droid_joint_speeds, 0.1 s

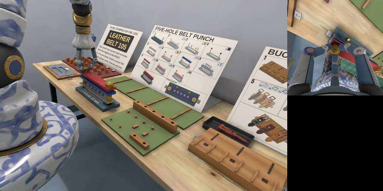R joints -39 25 1 105 0 50 127, 403 288 114, 0 1 -100, 5 -100 -1, 23, tips 0 -19 147, 15 10 146, -19 10 146. Torso joints 496. Base. Camera 29 -448 386, 66 61 -44, 72 -69 10

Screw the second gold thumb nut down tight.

[0.00, 0.01, 0.00, -0.02, -0.01, 0.04, 0.07, 0.92, 0.000, -0.040, 0.010, 0.044, 0.023, 0.016, -0.039, 0.027, 0.017, -0.001, 0.000, 0.000, 0.00]
